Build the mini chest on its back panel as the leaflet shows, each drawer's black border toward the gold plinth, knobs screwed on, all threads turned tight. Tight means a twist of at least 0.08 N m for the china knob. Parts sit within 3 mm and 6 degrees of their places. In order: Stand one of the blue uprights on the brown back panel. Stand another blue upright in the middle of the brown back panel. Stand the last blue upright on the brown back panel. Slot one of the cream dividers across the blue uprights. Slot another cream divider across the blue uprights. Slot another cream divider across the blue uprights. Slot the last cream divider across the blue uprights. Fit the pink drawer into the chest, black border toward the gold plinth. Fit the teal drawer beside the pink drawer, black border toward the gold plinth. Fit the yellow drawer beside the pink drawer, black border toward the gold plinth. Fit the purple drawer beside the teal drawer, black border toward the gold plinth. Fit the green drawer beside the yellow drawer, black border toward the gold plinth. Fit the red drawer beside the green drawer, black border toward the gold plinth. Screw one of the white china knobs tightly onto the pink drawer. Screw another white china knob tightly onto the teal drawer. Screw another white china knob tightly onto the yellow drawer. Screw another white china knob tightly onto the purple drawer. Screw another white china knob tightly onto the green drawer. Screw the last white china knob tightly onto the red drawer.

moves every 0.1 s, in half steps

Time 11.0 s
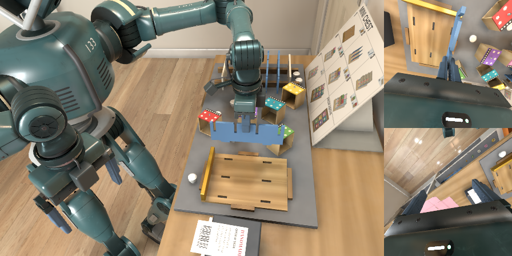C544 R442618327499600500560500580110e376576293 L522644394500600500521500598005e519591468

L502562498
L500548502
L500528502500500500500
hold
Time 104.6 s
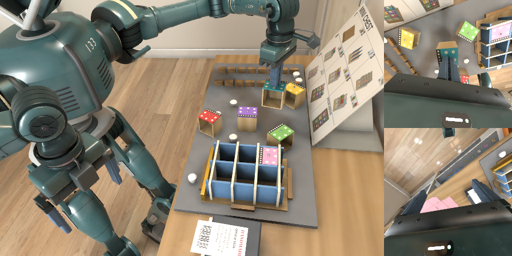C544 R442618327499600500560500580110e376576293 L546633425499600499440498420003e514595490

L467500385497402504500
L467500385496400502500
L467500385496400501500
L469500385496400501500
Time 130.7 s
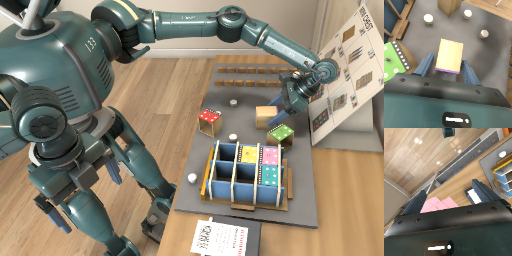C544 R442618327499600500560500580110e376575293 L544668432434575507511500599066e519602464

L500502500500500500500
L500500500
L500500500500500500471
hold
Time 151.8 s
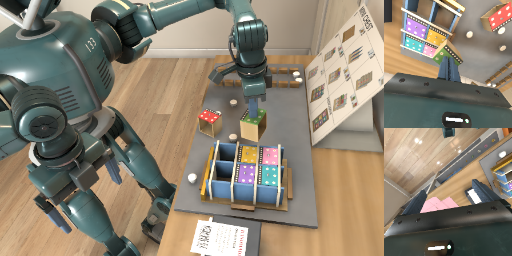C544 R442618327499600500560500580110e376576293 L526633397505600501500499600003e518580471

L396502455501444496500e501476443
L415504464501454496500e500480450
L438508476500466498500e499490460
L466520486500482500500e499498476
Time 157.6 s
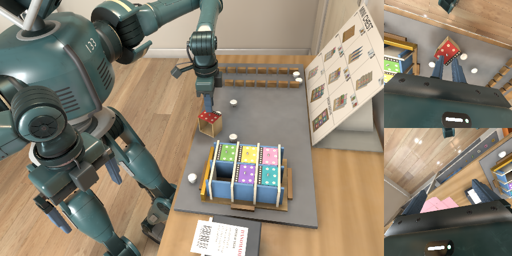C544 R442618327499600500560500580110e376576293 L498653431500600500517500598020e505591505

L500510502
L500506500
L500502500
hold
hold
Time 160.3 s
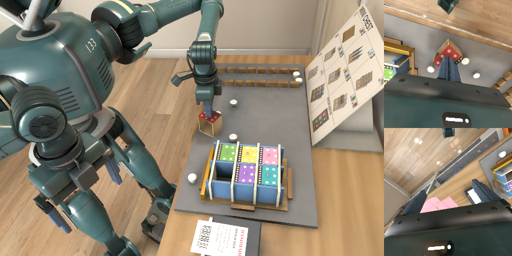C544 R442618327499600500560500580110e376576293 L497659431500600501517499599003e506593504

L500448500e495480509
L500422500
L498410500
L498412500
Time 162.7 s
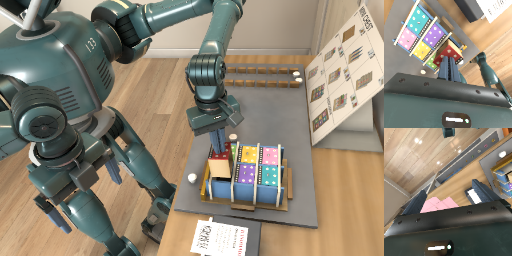C544 R442618327499600500560500580110e376576293 L503639374506600493405504470003e516574449

hold
hold
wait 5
L502500500
L504502498
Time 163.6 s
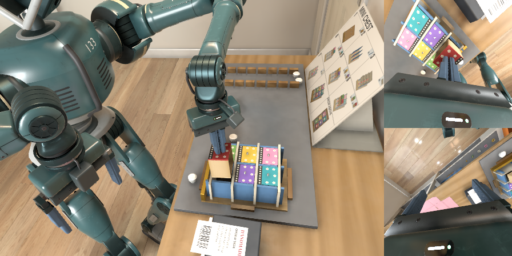C544 R442618327499600500560500580110e376576293 L503640374506600493405504470003e516574449

L502502498500502500500
L502502498
L502504498
L500506500
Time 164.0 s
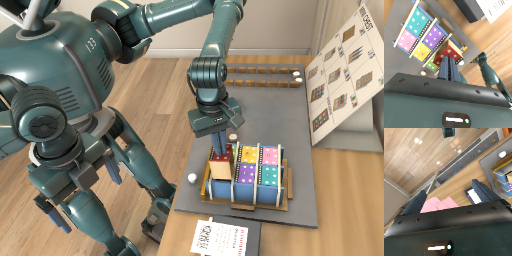C544 R442618327499600500560500580110e376576293 L504641373506600493404504471003e516574449

L498506502e498492498
L498506502e498492500
L498506502e500500500
L500508500e502506500
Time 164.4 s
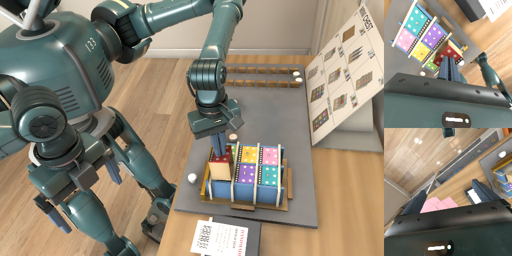C544 R442618327499600500560500580110e376576293 L503642374506600493404504471003e516574449

L504508498502500504500
L503508496507500505500
L501504496
hold
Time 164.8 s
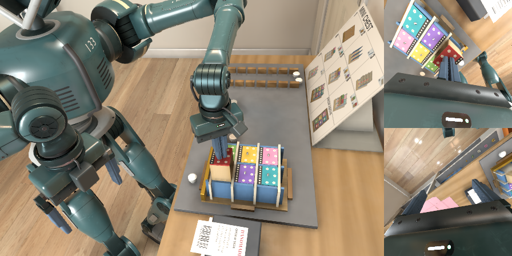C544 R442618327499600500560500580110e376575293 L504643373503600496404502471003e516575447

L500500500500500500500
hold
hold
L502504500502500502500
L502512498504500503500
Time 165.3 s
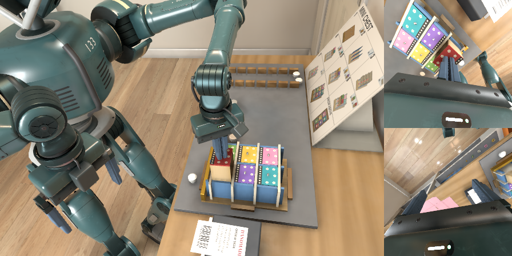C544 R442618327499600500560500580110e376575293 L504644373502600497404501471003e516575447

L504528498504500503500
L504542498504500503500
L502550498
L500554500
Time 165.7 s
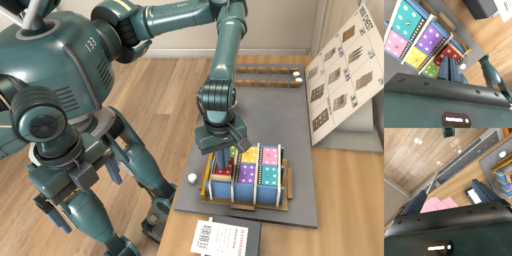C544 R442618327499600500560500580110e376575293 L504653372500600500404500471003e517580444

L500540500
L500524500500500500517
L500510500
hold
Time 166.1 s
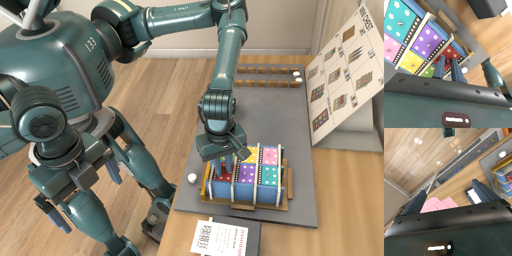C544 R442618327499600500560500580110e376575293 L504658372500600500404500471020e517583443

hold
hold
hold
L500488500
L500476500500500500517
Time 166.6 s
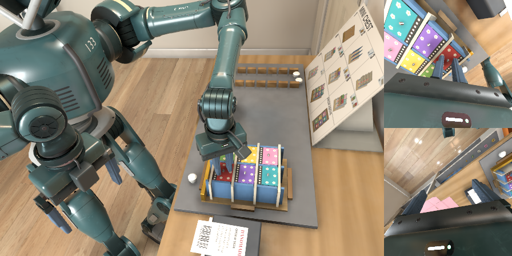C544 R442618327499600500560500580110e376575293 L504657372500600500404500471020e517582443

L500466502500498500500
L501462510500492500500
L508474529500474500500
L512492551500454500500
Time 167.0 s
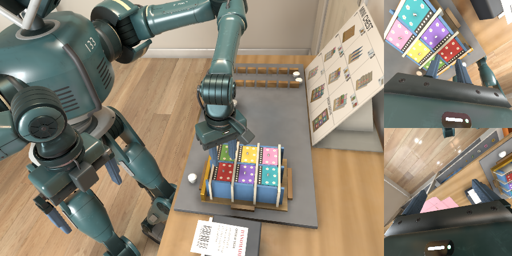C544 R442618327499600500560500580110e376575293 L505650377501600500409500458037e517579447

L520500576500432500500e505488574
L524500596500416502500e502490595
L525500606500406502500e495494607
L524502608500404500500e489506608
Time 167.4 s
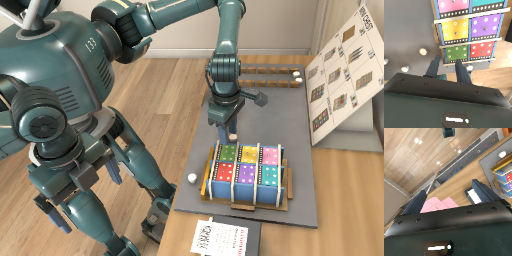C544 R442618327499600501560500580110e376576293 L510650398500600500453500412037e518577467

L523500602500408500500e483512605
L522500594500416502500e476512598
L517504570502436502500
L512512545502458500500
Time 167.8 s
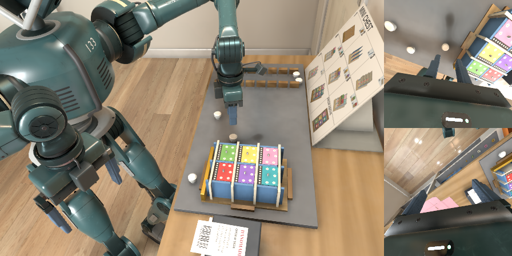C544 R442618327499600500560500580110e376576293 L514651415500600500506500400037e513580487

L507532521502480500500
L503552506
L500566500500500500500
L500566500
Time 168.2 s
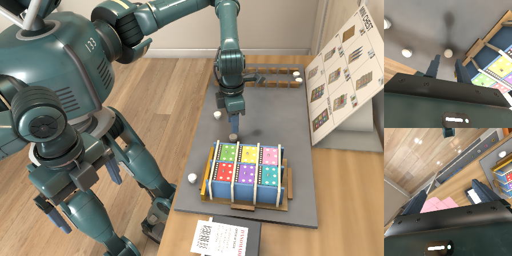C544 R442618327499600500560500580110e376576293 L514663417500600500512500401037e514584488

L500546500
L500524500
L500510500
hold
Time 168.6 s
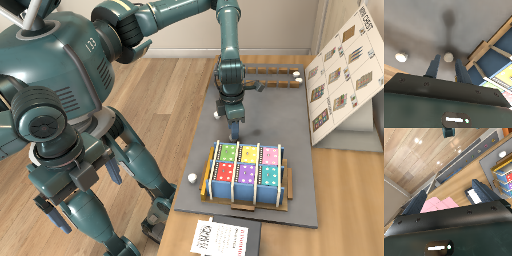C544 R442618327499600500560500580110e376576293 L515668417500600500512500401037e514587487

hold
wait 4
L500504498
L499510496
L499522496
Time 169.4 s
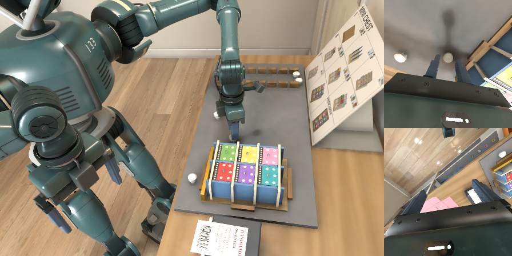C544 R442618327499600500560500580110e376576293 L514669417500600500512500401037e515587487

L500528498e505500489
L500524500e503502492
L500514500
L500508500
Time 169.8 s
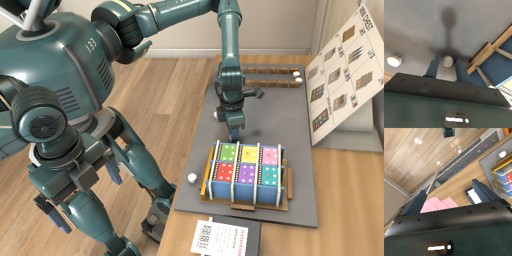C544 R442618327499600500560500580110e376576293 L514673417500600500512500401037e515588485

hold
hold
L500500500500500500479
hold
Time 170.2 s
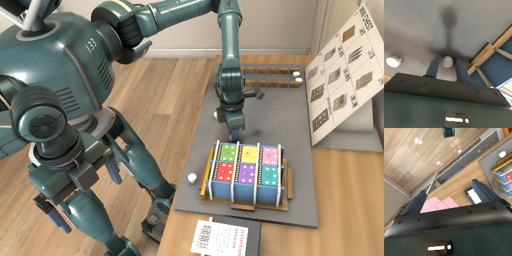C544 R442618327499600500560500580110e376576293 L514674416500600500512500401037e515588485

hold
hold
hold
hold
L498490500500500500490
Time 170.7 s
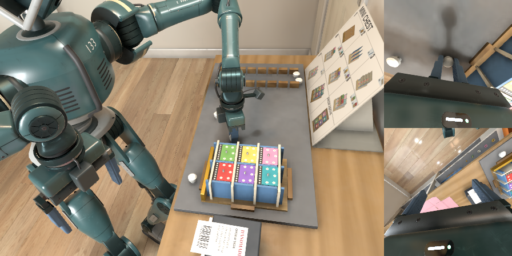C544 R442618327499600500560500580110e376576293 L514674416500600500512500401024e515588485

L498474500
L500444500
L502418500
L500406500
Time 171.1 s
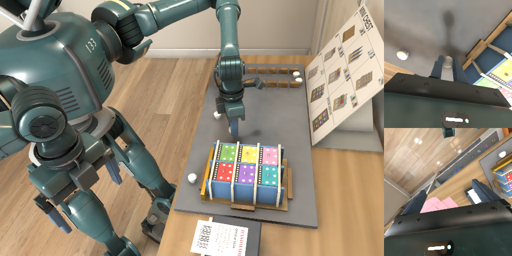C544 R442618327499600500560500580110e376576293 L515662416500600500512500401023e514585488

L500410500502498500500e491466509
L503436494502492500500
L508466483500482502500
L522488463500458502500
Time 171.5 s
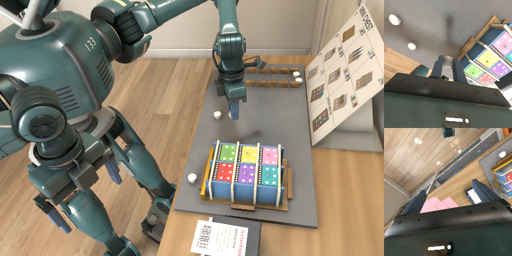C544 R442618327499600500560500580110e376575293 L515648415500600500518500402023e513579488

L537498441500434500500
L547500424500414500500
L552500415498404500500e515482411
L551500411498400498500e511486408
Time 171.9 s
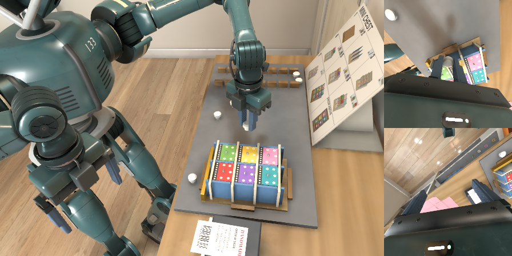C544 R442618327499600500560500580110e376575293 L525648400499600501571501430023e517577472

L550498415500402498500e507494408
L541502428498418500500e502500423
L533506445498440498500
L520516469498464498500
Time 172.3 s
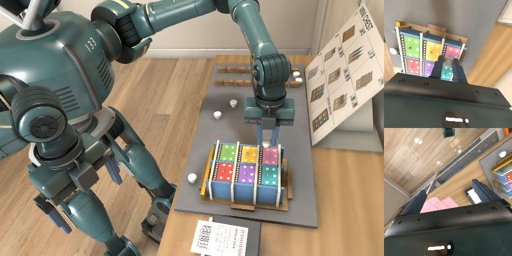C544 R442618327499600500560500580110e376576293 L534649384500600500599500484023e518576454

L508524487500484500500
L504520498
L500514500
hold
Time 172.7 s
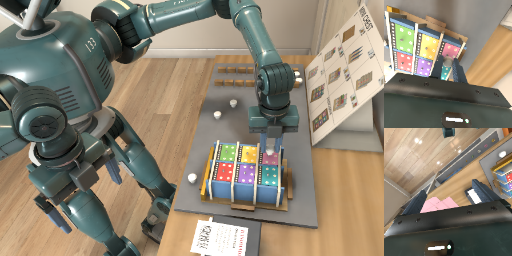C544 R442618327499600500560500580110e376576293 L535653382500600500600500491023e518578452

hold
hold
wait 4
L500502502
L499504504
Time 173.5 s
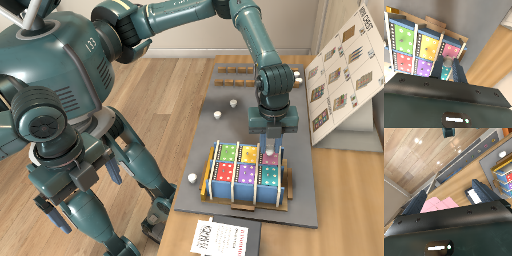C544 R442618327499600500560500580110e376576293 L535653383500600500600500490023e518578452

L497506504
L498506502
L498508500
L500510500
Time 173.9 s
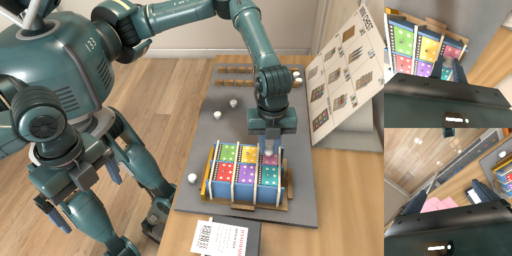C544 R442618327499600500560500580110e376576293 L535655383500600500600500491023e518579453

L500510500
L500506500500508500500
L500504500500548500500
L500504500500592500500
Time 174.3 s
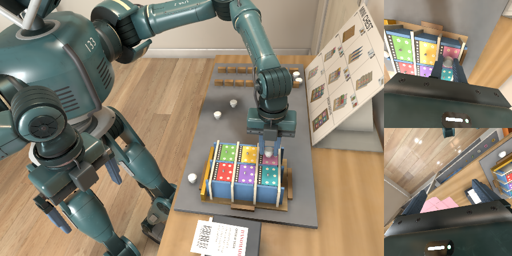C544 R442618327499600500560500580110e376575293 L535655383500600501594500467023e518580452

L498504500500614500500
L498504500500618500500
L498504500500618500500
L500504500500620500500e501504504
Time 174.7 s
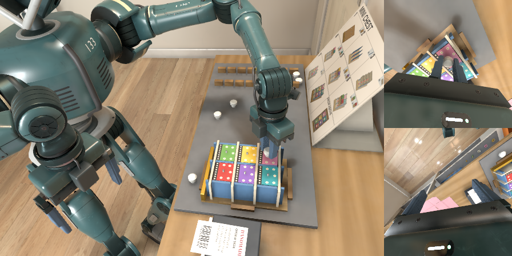C544 R442618327499600500560500580110e376576293 L535655383500600500535500406023e519582453

L500504500500620502500
L498504500500618500500
L498504502500618500500
L498504502500618500500
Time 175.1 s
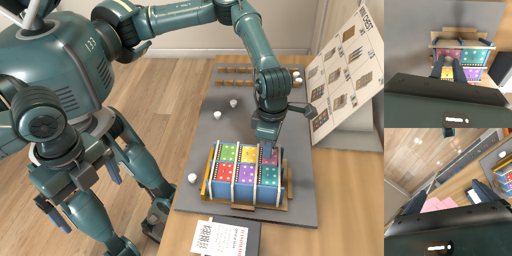C544 R442618327499600500560500580110e376575293 L535655383500600500459500409023e519584454

L500504502500620500500
L500504502500620500500e500502502
L500504502502618500500
L500504502502618500500
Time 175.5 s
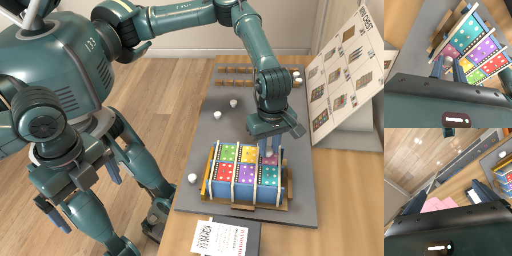C544 R442618327499600500560500580110e376576293 L535655383500600501401500485023e519585454

L500504502500618500500
L500504502500618500500
L500504500500620500500
L500504500500618500500e500502500
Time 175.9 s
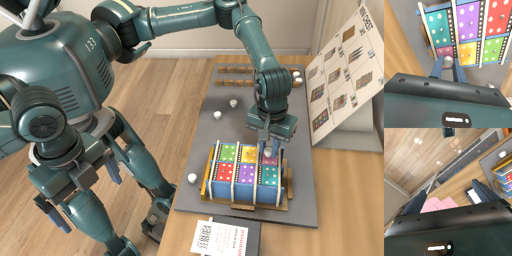C544 R442618327499600500560500580110e376576293 L535655383500600501419499558023e519587454

L500504500500618500500
L500504500500620498500
L500504500500620500500
L502504500500618500500
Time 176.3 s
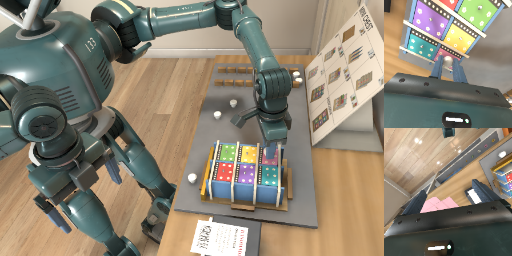C544 R442618327499600500560500580110e376576293 L535655383500600501505499600023e519588454

L500504500500618500500e500504502
L500504500500618500500
L500504500500618500500
L500504500498610500500
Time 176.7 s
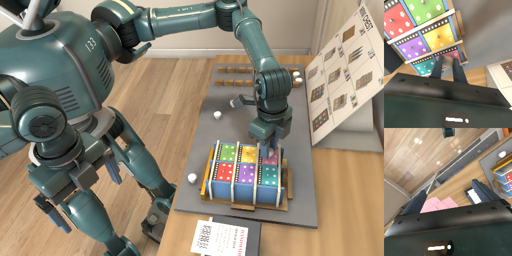C544 R442618327499600500560500580110e376576293 L535655383500600501573499568023e519589455

L500504500498570500500
L500504500500526500500
L500504500500506500500
hold
